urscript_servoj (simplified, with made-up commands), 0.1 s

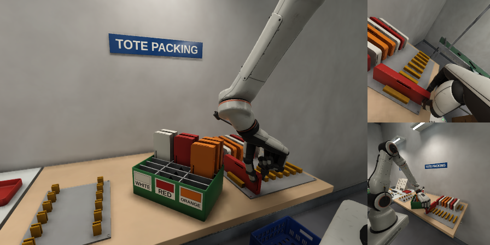R joints 4 15 133 -64 63 124, 411 -165 68, -1 -1 -100, -34 -94 1, 4, tips 21 48 176, 22 86 178, 9 62 99, -14 57 88, -30 57 79. Torso joints 542. Base. Camera 146 399 395, 74 -63 -24, -64 -77 2
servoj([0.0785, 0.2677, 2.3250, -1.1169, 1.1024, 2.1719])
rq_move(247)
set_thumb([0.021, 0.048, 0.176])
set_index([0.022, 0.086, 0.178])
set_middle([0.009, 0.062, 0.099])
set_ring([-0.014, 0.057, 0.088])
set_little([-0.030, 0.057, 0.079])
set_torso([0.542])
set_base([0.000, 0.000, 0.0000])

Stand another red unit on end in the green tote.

servoj([0.0730, 0.1998, 2.3472, -1.1215, 1.1259, 2.1589])
rq_move(254)
set_thumb([0.022, 0.054, 0.175])
set_index([0.023, 0.080, 0.176])
set_middle([0.009, 0.062, 0.095])
set_ring([-0.015, 0.058, 0.084])
set_little([-0.030, 0.058, 0.076])
set_base([0.000, 0.000, -0.0001])
